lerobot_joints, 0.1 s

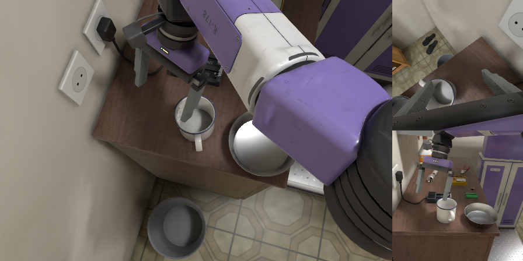R joints 48 99 103 94 104 88 -119, 405 -596 979, 38 -17 -91, -41 -91 0, 110. Torso joints 419. Camera 598 -446 1516, -25 -12 -96, -27 96 -5
{"j1.pos": 48.4, "j2.pos": 98.8, "j3.pos": 102.8, "j4.pos": 93.6, "j5.pos": 104.2, "j6.pos": 88.3, "j7.pos": -119.1, "grip.pos": 100, "t1.pos": 419.0}

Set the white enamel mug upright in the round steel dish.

{"j1.pos": 45.3, "j2.pos": 99.5, "j3.pos": 102.5, "j4.pos": 102.2, "j5.pos": 104.2, "j6.pos": 89.5, "j7.pos": -124.5, "grip.pos": 100, "t1.pos": 419.0}
